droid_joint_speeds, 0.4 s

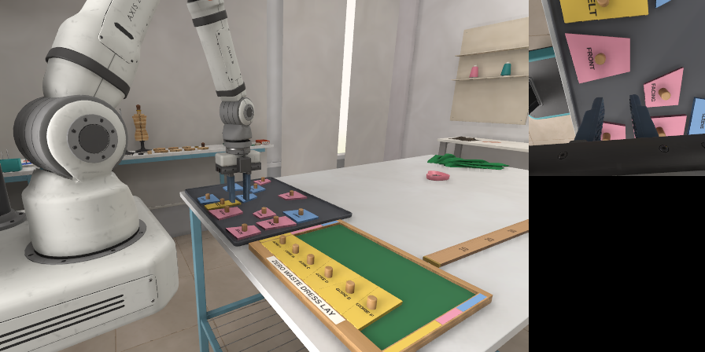R joints -22 24 133 1 23 117, 411 142 67, 0 0 -100, 100 -9 0, 30. Torso joints 488. Base. Camera 54 -505 318, 54 80 -25, 83 -56 0

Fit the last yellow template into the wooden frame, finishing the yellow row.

[-0.46, 0.18, -0.32, -0.01, 0.13, 0.47, 0.72, 0.000, 0.000, 0.000, 0.000]
